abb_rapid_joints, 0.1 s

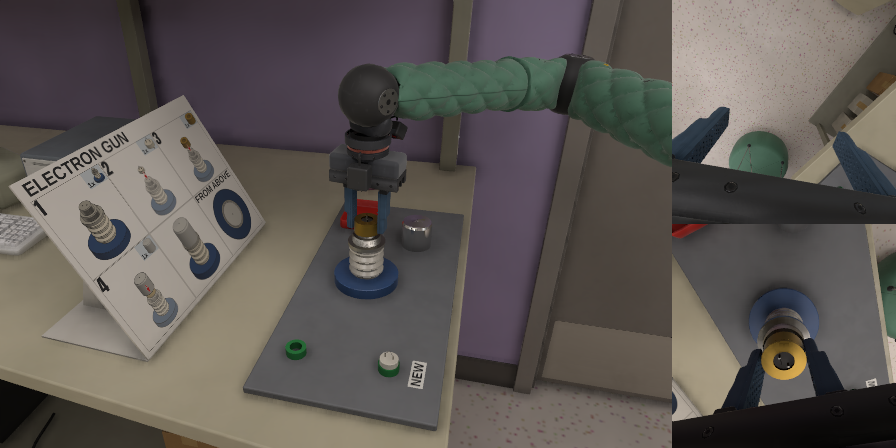R joints -39 86 47 126 91 -98 152, 526 -551 127, 0 0 -100, -87 49 0, 41. L joints 90 13 -62 70 80 -116 55, 903 -24 314, 0 0 -100, 0 -100 0, 110. Torso joints 499. Camera 647 201 557, -8 -87 -49, -99 10 -2
T_ROB_R: MoveAbsJ [-39.3,85.8,46.8,125.7,91.2,-97.6,152.5], vmax, fine, tool0;
T_ROB_R: g_MoveTo 41.2;
T_ROB_L: MoveAbsJ [90.1,12.8,-62.4,70.3,79.8,-115.7,55.1], vmax, fine, tool0;
T_ROB_L: g_MoveTo 110.0;
Set_torso [499.5];

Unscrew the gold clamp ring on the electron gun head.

T_ROB_R: MoveAbsJ [-41.2,85.8,48.5,125.7,91.3,-97.5,126.4], vmax, fine, tool0;
T_ROB_R: g_MoveTo 31.4;
